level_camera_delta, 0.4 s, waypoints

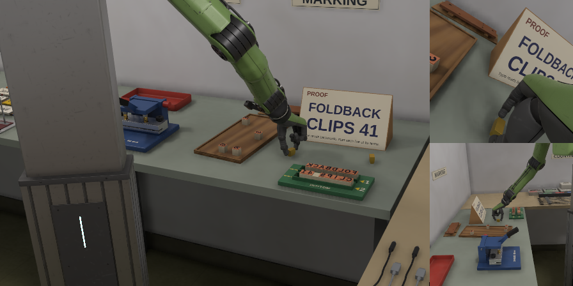R 180 790 1704, 2 100 -1, 70 0 71, 17, tips 15 24 124, 15 70 126, 7 44 74, -10 40 66. Base. Camera 813, -3 41 91, 100 6 0

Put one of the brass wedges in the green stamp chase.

R500500500500500500491t500506500i500492500m500500500r500500499 B500500500
